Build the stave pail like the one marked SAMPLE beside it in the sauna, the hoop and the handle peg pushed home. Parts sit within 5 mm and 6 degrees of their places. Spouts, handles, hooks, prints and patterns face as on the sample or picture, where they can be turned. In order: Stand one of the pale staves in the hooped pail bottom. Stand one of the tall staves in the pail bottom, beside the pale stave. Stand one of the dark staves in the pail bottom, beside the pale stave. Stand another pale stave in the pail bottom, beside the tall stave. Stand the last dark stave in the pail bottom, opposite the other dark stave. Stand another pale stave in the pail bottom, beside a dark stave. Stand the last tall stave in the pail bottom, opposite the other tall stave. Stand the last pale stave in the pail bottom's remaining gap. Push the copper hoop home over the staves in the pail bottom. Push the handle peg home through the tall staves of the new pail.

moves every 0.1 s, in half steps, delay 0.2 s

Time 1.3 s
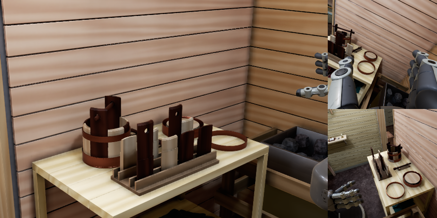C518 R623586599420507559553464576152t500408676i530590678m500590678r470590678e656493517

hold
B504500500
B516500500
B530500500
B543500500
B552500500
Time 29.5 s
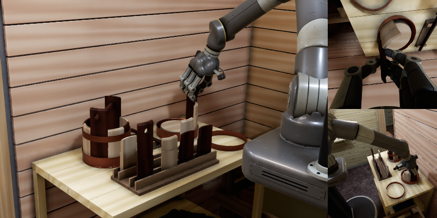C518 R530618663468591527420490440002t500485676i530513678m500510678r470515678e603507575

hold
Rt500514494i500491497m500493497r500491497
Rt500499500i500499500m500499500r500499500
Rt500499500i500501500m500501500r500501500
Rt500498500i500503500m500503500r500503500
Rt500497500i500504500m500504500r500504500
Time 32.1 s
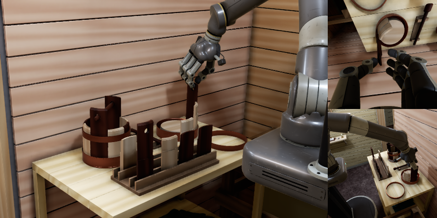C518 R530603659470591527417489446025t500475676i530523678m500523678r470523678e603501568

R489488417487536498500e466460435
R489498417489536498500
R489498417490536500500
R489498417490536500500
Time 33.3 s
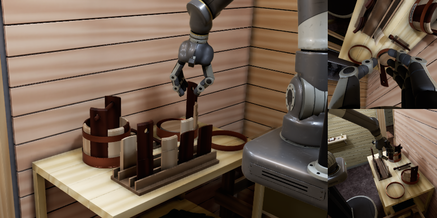C518 R523599603492596525405485528025t500475676i530523678m500523678r470523678e587481526

R489538417496538499500
R489546417498538498500
R489550419500536498500
R491546426500532500500
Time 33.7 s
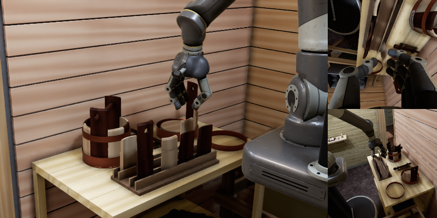C518 R521606585501597524417487554025t500475676i530523678m500523678r470523678e584481520

R492538443500528500500
R496522468498516500500
R498506490
hold
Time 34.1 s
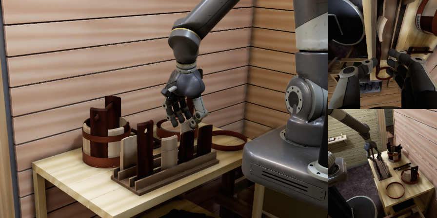C518 R519616570507597524431487571025t500475676i530523678m500523678r470523678e581481523

R500500500500500500500
hold
hold
hold
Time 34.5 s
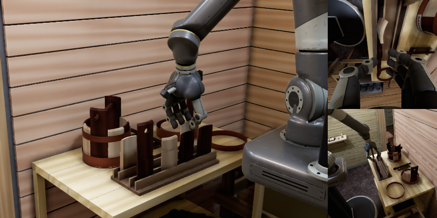C518 R519616570507597523432488572025t500475676i530523678m500523678r470523678e580481524

R502520500t500504500i500497500m500496500r500496500
R502542500t500504499i500499500m500498500r500498500
R500550502t500513496i500494498m500494498r500493498e483514550
R500544500t500503499i500499500m500499500r500498499
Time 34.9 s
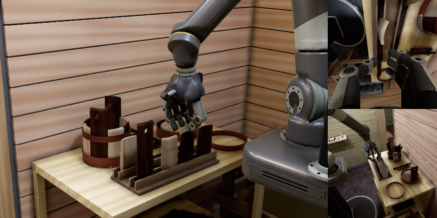C518 R519619569507597523431488572022t500476676i530522678m500522678r470521678e580482525

R500526500t500510496i500495498m500494498r500494498
Rt500496502i500500501m500500501r500501501
Rt500502500i500499500m500499500r500499500
Rt500497502i500500501m500500501r500500501
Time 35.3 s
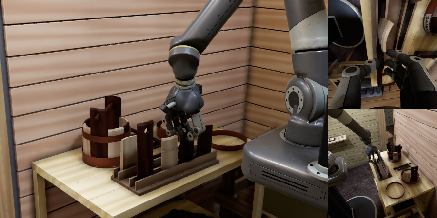C518 R519627570507597523432488572009t500485673i530518677m500517677r470516677e576485534

R500500500t500501502i500497501m500497501r500497501
Rt500501502r500497501
Rt500503501i500496500m500496500r500496500
Rt500505500i500495500m500495500r500495500
Rt500505500i500495500m500495500r500495500
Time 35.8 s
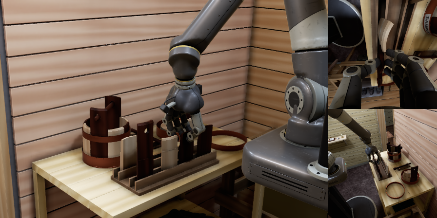C518 R519627570507597523432488572009t500483676i530516678m500516678r470515678e576485534

Rt500500499i500495500m500499500r500495500
Rt500499500i500495500m500500499r500495500
Rt500506498i500498499m500495498r500498499
Rt500518493i500494497m500489497r500493497
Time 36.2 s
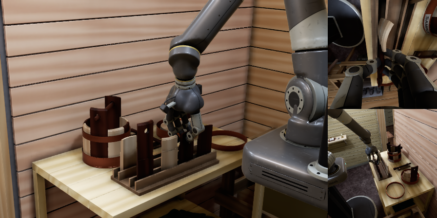C518 R519627570507597523431488572005t500486676i530511678m500514679r470510678e576485534

Rt500527486i500489494m500485494r500489494
Rt500529484i500486493m500482493r500486493
Rm500482492
hold
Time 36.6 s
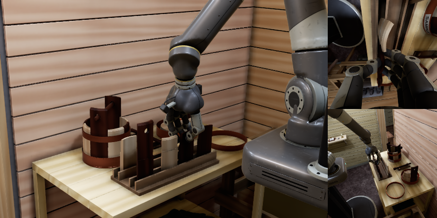C518 R519627570507597523432488572003t500488676i530509677m500514679r470508678e576485534

hold
R500470502
R499442504500504502500
R494440511499516504500
R486456525496530509500
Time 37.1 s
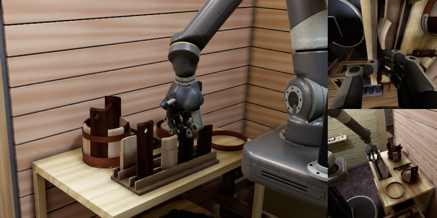C518 R519622570507597523432487572002t500488675i530509677m500513678r470508677e577484532

R479476538494544511500
R477488541494552513500
R475494541496554513500
R475496541496554511500
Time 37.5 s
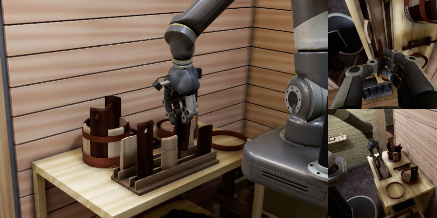C518 R515614576505598519454486588002t500488675i530509677m500513678r470508677e580482528

R477496541494554511500
R479496540494554511500
R483496540494554511500
R487496541496554511500e498512533
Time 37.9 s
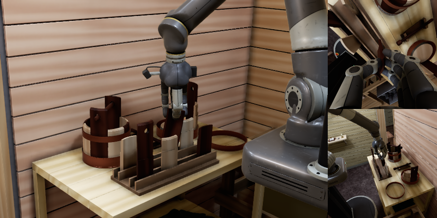C518 R510613585503599513496487599002t500488675i530509677m500513678r470508677e577485536

R493498540494554509500e499512531
R501498540493554507500
R505498538493554507500
R509498537493554505500
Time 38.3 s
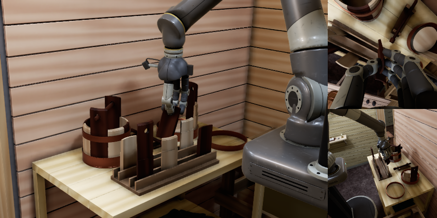C518 R508612594500600507538494592002t500488675i530509677m500513678r470508677e576488543

R513500538493554505500
R511500539493554505500
R513500536491554504500
R513500536490554502500
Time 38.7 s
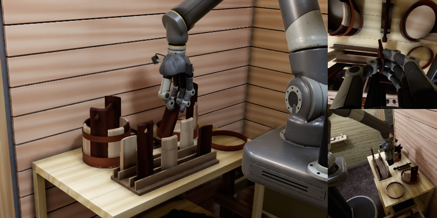C518 R510612602498600501573501568002t500488675i530509677m500513678r470508677e576490548

R513500538490554502500
R513500538490554500500e501514528
R513500538490554500500
R513500540490554500500
